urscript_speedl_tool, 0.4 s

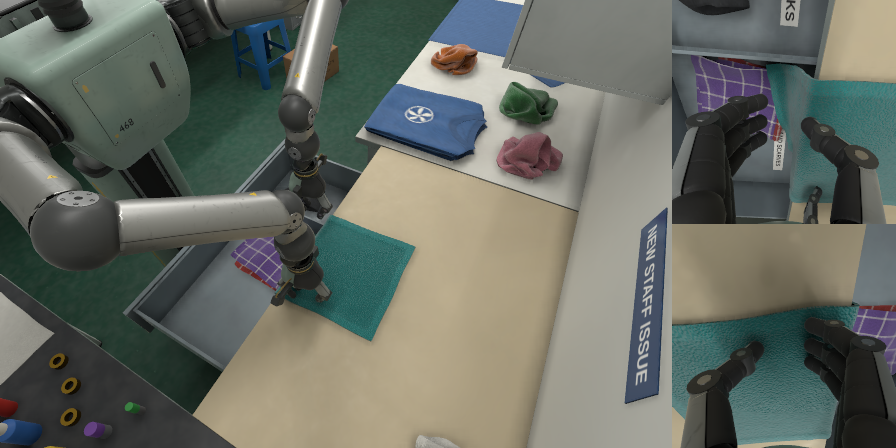R -103 791 374, 0 100 3, -87 -1 50, 42, tips 0 -31 145, 23 30 147, 0 29 146, -23 29 146. L -101 763 600, -2 100 -2, 87 1 -49, 35, tips 0 27 145, 23 -25 146, 0 -25 146, -23 -25 146. Base. Camera 1592, -4 81 59, 100 4 0

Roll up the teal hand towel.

speedl(in_tool([0.001, 0.000, -0.003, 0.00, 0.00, 0.00]), a=5) # right
rq_move(168) # right
set_thumb([0.000, 0.000, 0.000]) # right
set_index([0.000, -0.004, -0.003]) # right
set_middle([0.000, 0.000, 0.000]) # right
set_ring([0.000, 0.000, 0.000]) # right
speedl(in_tool([0.000, 0.000, 0.000, 0.00, 0.00, 0.00]), a=5) # left
rq_move(183) # left
set_thumb([0.000, -0.002, 0.000]) # left
set_index([0.000, 0.000, 0.000]) # left
set_middle([0.000, 0.000, 0.000]) # left
set_ring([0.000, 0.000, 0.000]) # left
set_base([0.000, 0.000, 0.000])
